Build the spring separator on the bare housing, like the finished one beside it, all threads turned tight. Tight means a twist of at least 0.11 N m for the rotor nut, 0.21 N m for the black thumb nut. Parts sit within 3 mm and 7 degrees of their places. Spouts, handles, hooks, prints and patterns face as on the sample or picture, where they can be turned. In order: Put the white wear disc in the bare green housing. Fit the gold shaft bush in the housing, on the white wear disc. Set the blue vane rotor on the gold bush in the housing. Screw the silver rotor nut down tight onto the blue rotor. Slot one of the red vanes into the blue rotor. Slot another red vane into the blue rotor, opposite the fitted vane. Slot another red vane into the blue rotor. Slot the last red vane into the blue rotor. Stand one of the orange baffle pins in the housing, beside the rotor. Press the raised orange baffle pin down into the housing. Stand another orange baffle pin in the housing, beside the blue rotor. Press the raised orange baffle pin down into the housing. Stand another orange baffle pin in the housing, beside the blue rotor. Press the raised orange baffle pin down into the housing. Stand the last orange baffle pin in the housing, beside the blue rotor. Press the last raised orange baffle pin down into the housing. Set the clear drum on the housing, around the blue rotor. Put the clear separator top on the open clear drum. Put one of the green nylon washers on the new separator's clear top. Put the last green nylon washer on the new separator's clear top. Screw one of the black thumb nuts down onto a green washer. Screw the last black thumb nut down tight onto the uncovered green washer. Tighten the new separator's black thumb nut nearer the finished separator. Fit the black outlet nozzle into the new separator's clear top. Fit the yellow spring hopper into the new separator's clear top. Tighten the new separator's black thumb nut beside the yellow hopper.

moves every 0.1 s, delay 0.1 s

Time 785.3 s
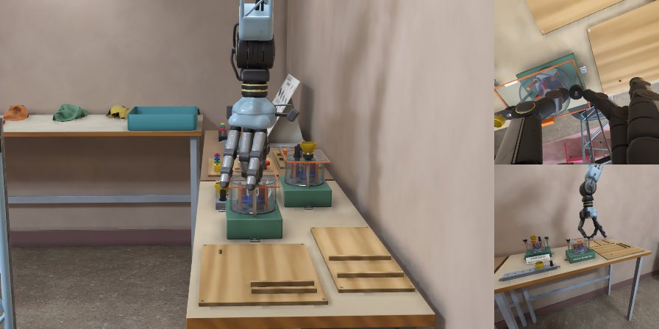C511 R506582641500600500464500407025t500474676i530602674m500522679r470602674e496406595

R499483511500484500500t500496500i500505497m500505500r500506497
R499489519500473500500t500493500i500513491m500508500r500514491
R499494524500467500500t500495500i500515489r500517488
R499496524500465501500t500497500i500510493r500514490
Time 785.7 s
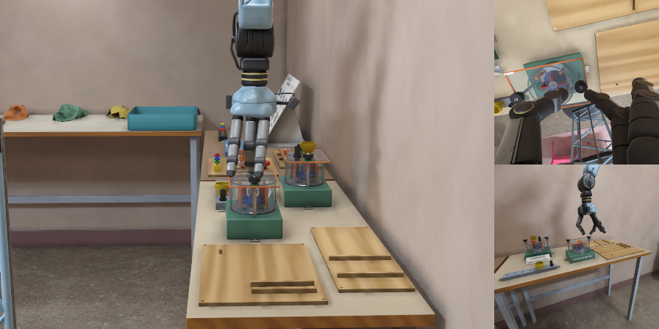C511 R506576647501600500491500400033t500470676i530610669m500527678r470611668e498399605

R498497525500464501500i500511491r500509492e510491541
R499498524500463500500i500508493r500506495
R499498525500463500500r500504496
R499498524500464500500i500503497r500502498
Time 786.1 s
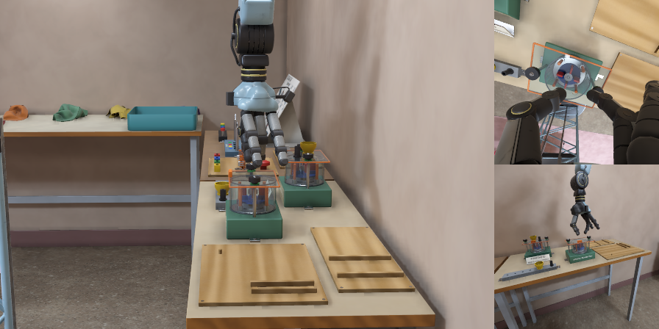C511 R506575657501600500542500409037t500469676i530622659m500529678r470623658e501395622

R499499525500464500500r500501499e505492547
R499499525500464501500e503493548
R500500524500464501500e501494550
R499501524500465500500e499495552
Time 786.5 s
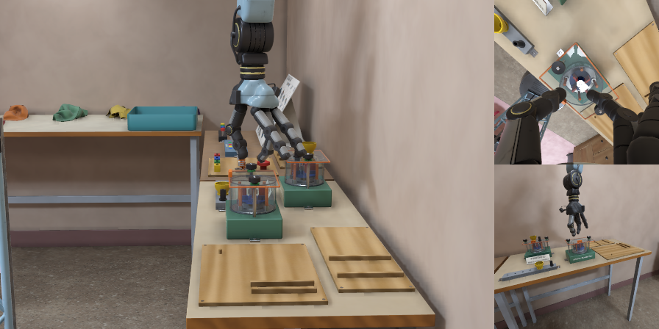C511 R505575667500600500582500443037t500469676i530624657m500529678r470625657e503392642

R498502524500466500500e498496551
R499502522500469500500
R500506516500477500500
R500509510500485500500
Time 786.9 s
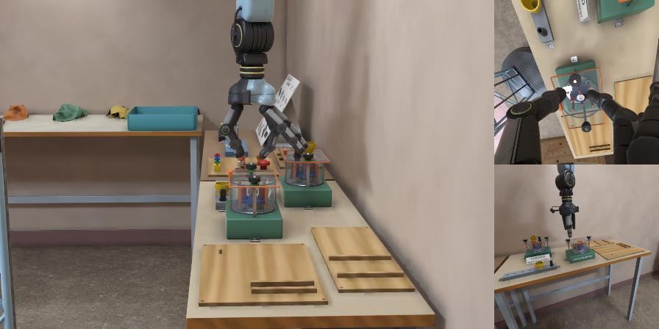C511 R505576677500600500599500487037t500469676i530624657m500529678r470625657e502392660

R500507505500493500500
hold
hold
hold
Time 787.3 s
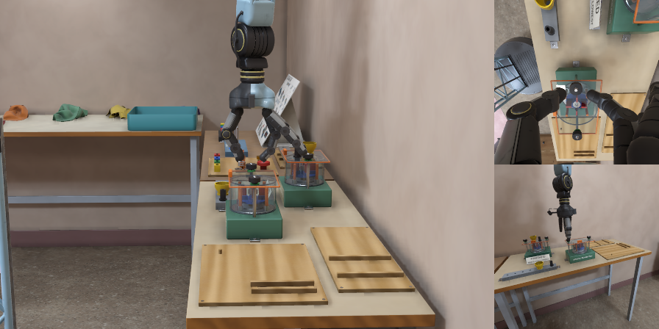C511 R505578679500600500600500496037t500469676i530624657m500529678r470624657e503393662

R500506500500500500500
R500511500
R500512500500499500500
R500509500
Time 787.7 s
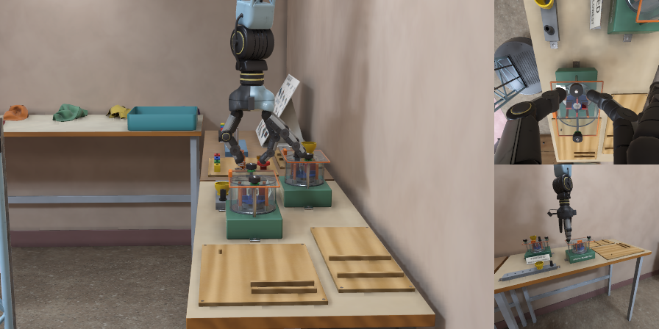C511 R505581679500600500600500496037t500469676i530624657m500529678r470624657e504397661

R499505500
hold
hold
R500500500t500501500m500498500
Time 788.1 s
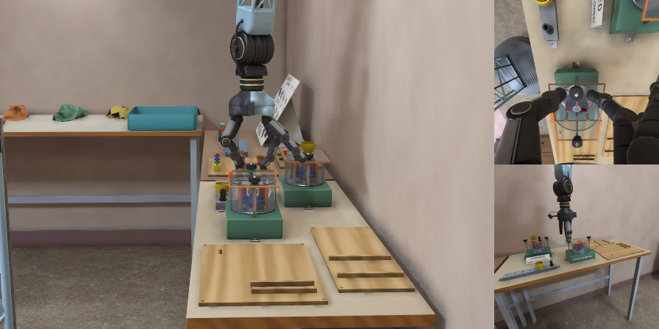C511 R505583679500600500600500497037t500469676i530624657m500529678r470624657e504399660

R500501500500501500500t500504500m500495500
Rm500495500
Rt500504500m500495500
R500501500500501500500t500504500m500495500
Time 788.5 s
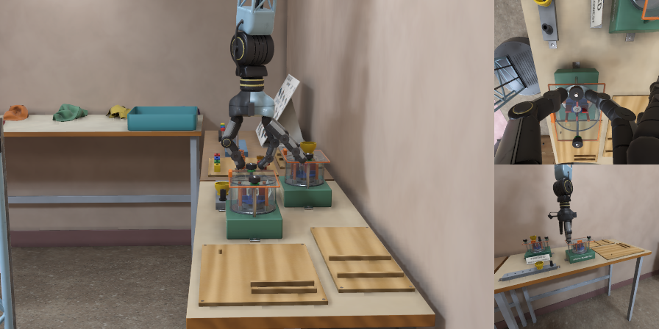C511 R505583679500600500600500496028t500472676i530624657m500524678r470624657e505399660

Rt500504500m500495500
R500501500500503500500t500504500m500495500
R500501500500505500500t500503499m500494498
R500501500500510500500t500512496i500495504m500481492r500494505e502503487
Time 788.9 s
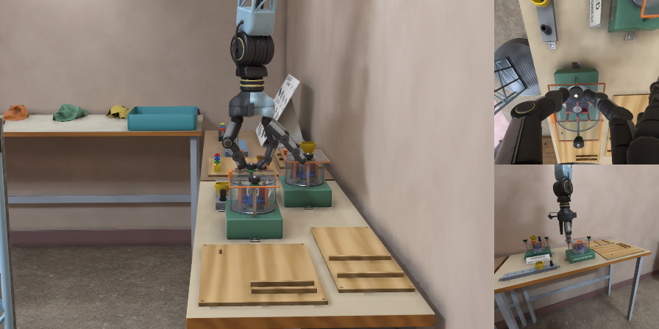C511 R505583679500600500600500492023t500475676i530624657m500521679r470624657e505399659

R499501499500517500500t500520492i500493506m500469485r500493506
R499500499500527500500t500522491i500492506m500466483r500492506
R499500499500535500500t500523491i500492506m500465483r500492506
R499500500500544500500t500522491i500492506r500492506
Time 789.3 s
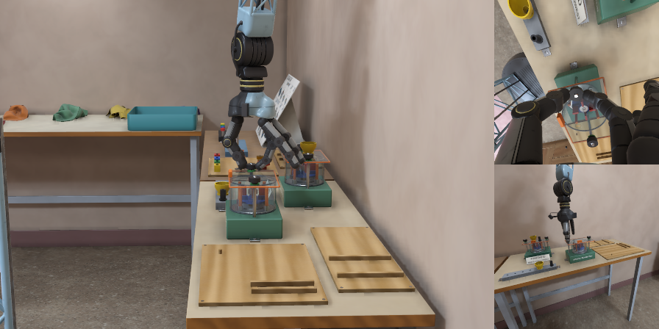C511 R505583679500600500591500458020t500477675i530616664m500520678r470615664e506402649

R499500499500549500500i500492505r500492505e503515453
R499500499500547499500i500492505r500492505
R499500500500542499500i500492505r500492505
R499500500500535500500i500492505r500492505
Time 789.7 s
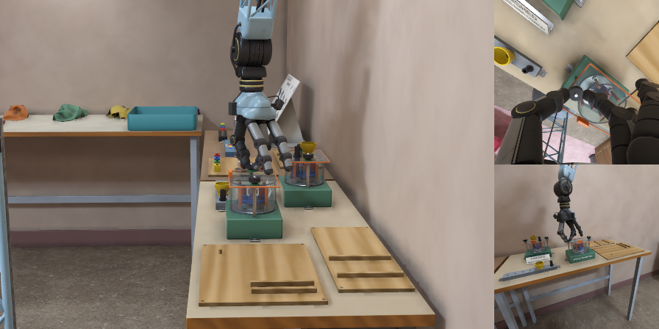C511 R504583678500600499546499411020t500477675i530606670m500520678r470606671e507407633

R501500501501528500500i500492504r500492505
R503500501501516500500i500491504r500493503
R503500501500506499500
hold
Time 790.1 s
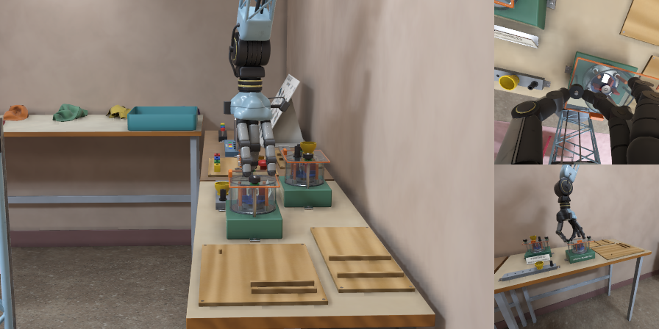C511 R504583678500600500521500402019t500477675i530596675m500519677r470596675e506410628

Rr500498501
hold
Rt500518493m500473487
R504498501t500507498m500489496r500501500
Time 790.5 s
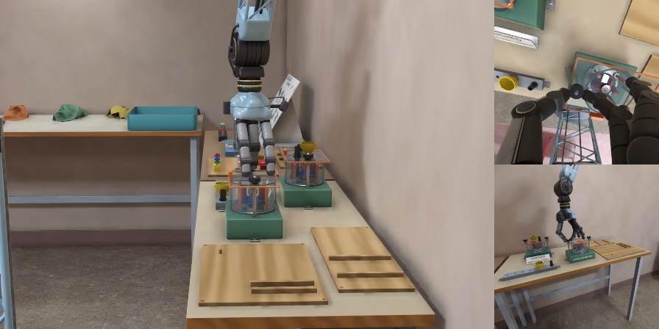C511 R504583678500600499521499402019t500477675i530595676m500519677r470595676e506410628

R505496501500498500500t500499500m500500501r500501499e499497499
R505496501500494500500m500501500e499495501
R503497500501489500500e499494506
R501498500501478500500t500500499m500500499
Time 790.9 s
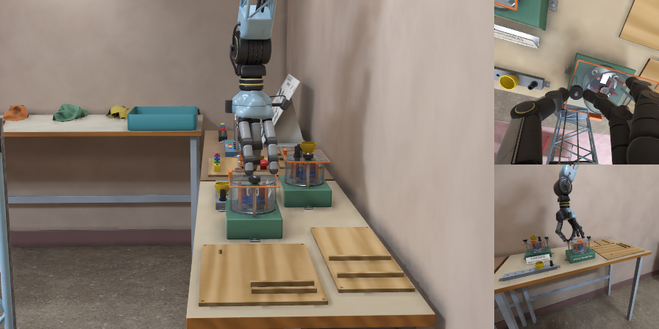C511 R505582678500600500529500404024t500474676i530595676m500522678r470595676e506408629

R501498500500467500500t500498499i500502499m500502499r500502499
R501498500500459500500t500493500i500510495m500507500r500510495e500487529
R501499501500455500500t500492501i500519489m500508500r500515492
R501500500500454500500t500495501i500517490m500505500r500516490e498487538
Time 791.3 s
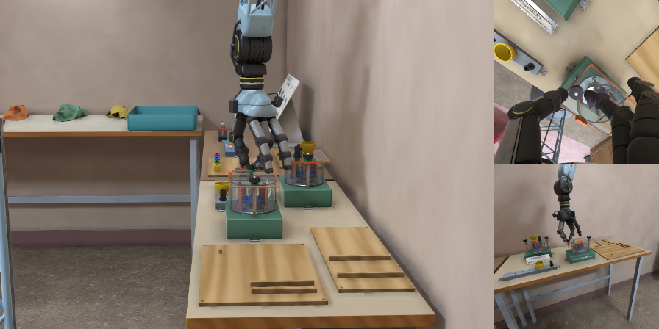C511 R505582679501600501575500433035t500469675i530604671m500527678r470604671e506403640

R500500500499453500500t500499500i500513491r500514490e497489541
R500500500499453501500t500501500i500509494r500511492
R500501501500454501500i500507495r500507495
R500501501500461500500i500506496r500505497
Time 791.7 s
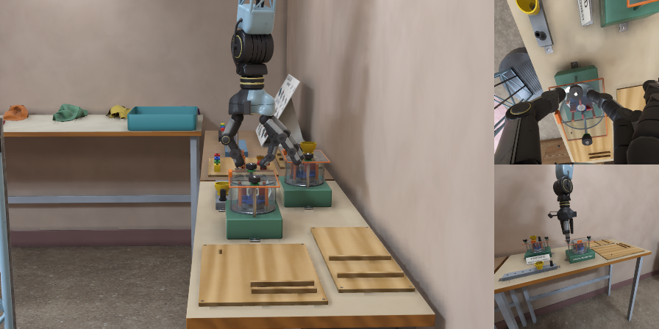C511 R505582679500600501600500495037t500468676i530620661m500529678r470619661e505398658

R500501500500470500500i500505496r500504497
R500500499500483500500r500504497
hold
R500500500499499500500r500501499
